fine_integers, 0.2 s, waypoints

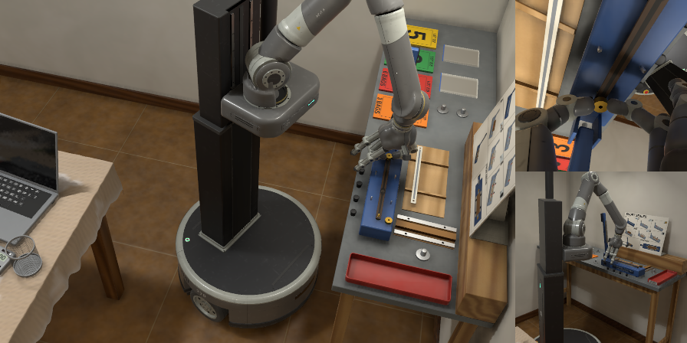R 434 160 73, -13 13 -98, -71 -70 0, 15, tips 0 -21 157, 30 105 171, 0 17 159, -30 105 171. Base. Camera 921 -1196 1495, -40 54 -74, 79 61 2
43362,15952,7283,-28254,11852,2599,1486,0,-2081,15748,3034,10540,17106,0,1735,15943,-3034,10519,17069,0,0,0

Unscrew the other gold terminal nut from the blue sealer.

43332,15963,7283,-28220,11934,2592,30,0,-1285,15373,3034,9740,17506,0,560,15401,-3034,9719,17469,2,3,-1
